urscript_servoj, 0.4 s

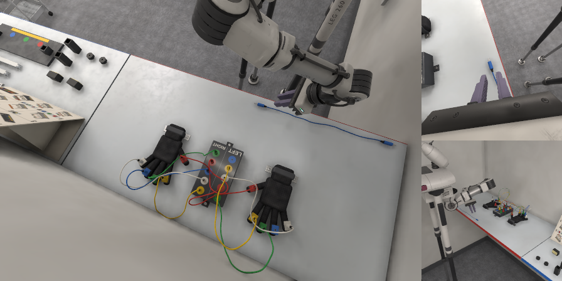R joints 15 108 -108 130 105 -100 19, 496 126 930, 2 -61 -79, -100 -3 -1, 20. Torso joints 675. Base. Camera 873 119 1534, -21 -21 -95, -50 86 -7
servoj([0.2539, 1.8893, -1.8803, 2.2773, 1.8400, -1.7529, 0.3296])
rq_move(208)
set_torso([0.675])
set_base([0.000, 0.000, 0.0000])

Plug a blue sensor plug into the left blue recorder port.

servoj([0.1924, 1.8540, -1.9494, 2.2648, 1.7833, -1.7713, 0.3151])
